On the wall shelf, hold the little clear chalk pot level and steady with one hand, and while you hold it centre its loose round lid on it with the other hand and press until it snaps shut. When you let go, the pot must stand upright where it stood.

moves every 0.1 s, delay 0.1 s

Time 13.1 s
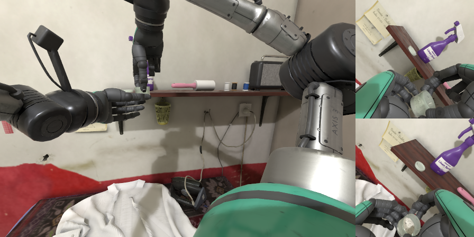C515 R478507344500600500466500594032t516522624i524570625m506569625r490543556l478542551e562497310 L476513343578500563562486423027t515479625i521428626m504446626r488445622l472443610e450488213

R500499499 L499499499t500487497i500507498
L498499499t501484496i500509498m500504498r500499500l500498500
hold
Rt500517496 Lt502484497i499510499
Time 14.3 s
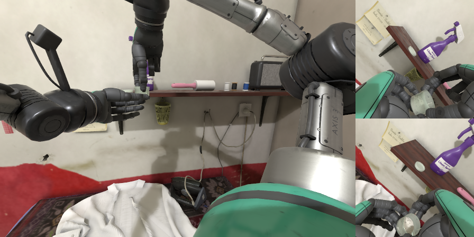C515 R478507344500600500466499594032t516523624i524570626m506570625r490543556l478542551e562496310 L476513342578500563562486423020t514474625i522428626m504451624r488445622l472444610e449488213

Rt499516496m501494498 Lt502479494i499515497m500503499r500501500
hold
Rt499510498i499494499m500496499
Rt500502500i500499500m499499500
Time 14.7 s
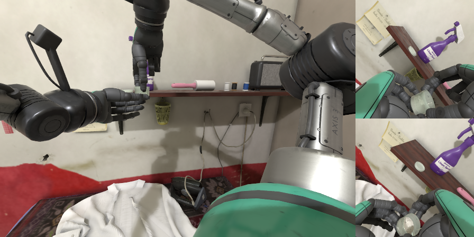C515 R478507344500600500466499594032t515523624i524570626m506570625r490543556l478542551e562496310 L476513342578500563562486423019t514474625i522428626m504452624r488446622l472444609e449488213

R500499499t500499500i500501500m499500500
Rt500498500i500501500m500501500
Rt500498500i500501500m500502500 Lt503481495r500501500l500501500
Rt500498500i500502500m500502500 Lt503484496i498513497m501501500
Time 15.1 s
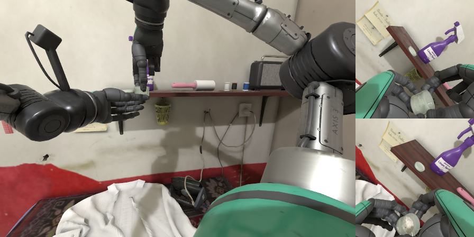C515 R478506343500600500466500594036t515521624i524573626m505571625r490543556l478542551e561496310 L476513343578500563562486423019t513473625i522427626m504452624r488446622l472444609e449488213

Rt500493500i500507500m500507500r500498502l500499502
Rt500488500i499514499m500512500r500499504l501498503
R500497500m501511500r500498507l501498506
R500489500i500505500l500500504
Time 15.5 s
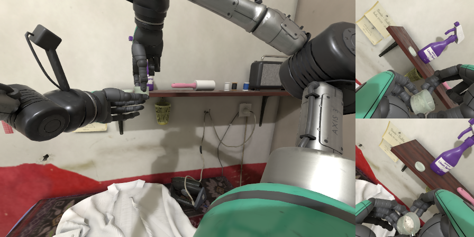C515 R478506343500600500466500594051t515514625i524581626m506579626r490542558l478541553e561496310 L476513343578500563562486423019t515474625i521427626m504452624r488447622l472445609e449488213

R498482504500499500500r500500503l500500503
R492479513500498499500r500500502l500500502
R485482524501496499500r500500502e476494508
R477492536501494499500l500500501e472498514
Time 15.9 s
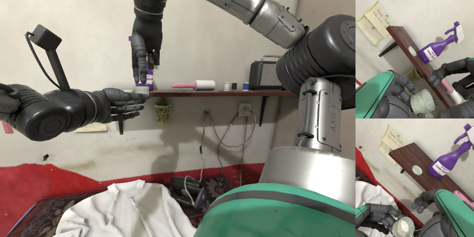C515 R477500346500600500465500594063t515508624i524586626m506585625r490541563l478540558e558494309 L476513343578500563562486423019t515474625i521427626m504452624r488447622l472445609e449488213

R473501545501493499500r500500501e469503519
R471506549502493499500r500499501l501499501e467506521
R472506549502493499500e465506519
R472506548502492499500e462508519
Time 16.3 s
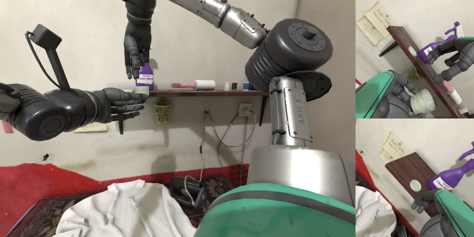C515 R467498362502600501457500590063t515508624i524586626m506586625r490541565l478540559e545494316 L476513343578500563562486423019t515474625i521427626m504452624r488447622l472445609e449488213

R473505546502492499500e459509516
R474506544502493499500e456511513
R476505539502494499500e456511509
R481505532502495500500e461510506
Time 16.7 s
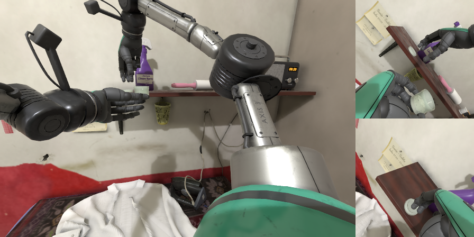C515 R456500380504600503447499585063t515508624i524586626m506586625r490540566l479539559e528497322 L476513343578500563562486423019t515474625i521427626m504452624r488447622l472445609e449488213

R488503522502497500500e471507502
R495501510e485503501
hold
hold
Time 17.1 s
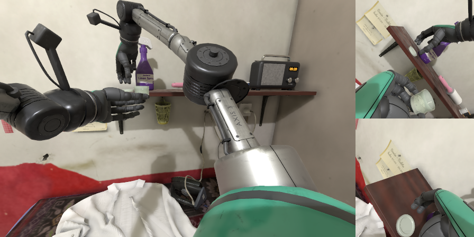C515 R450501390505600505443499582063t515508624i524586626m506586625r490540566l479539559e516500323 L476513343578500563562486423019t515474625i521427626m504452624r488447622l472445609e450488213

R501499499500500500500
R500500500
hold
hold
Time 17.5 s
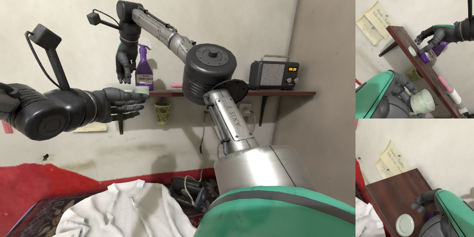C515 R450501390505600505443498582063t515508624i524586626m506586625r490540566l479539559e515500323 L476513343578500563562486423019t515474625i521427626m504452624r488447622l472445609e449488213

hold
R500504502t500502500i500497500m500498500
R500510505t500505500i500499500
R500517507t500502500
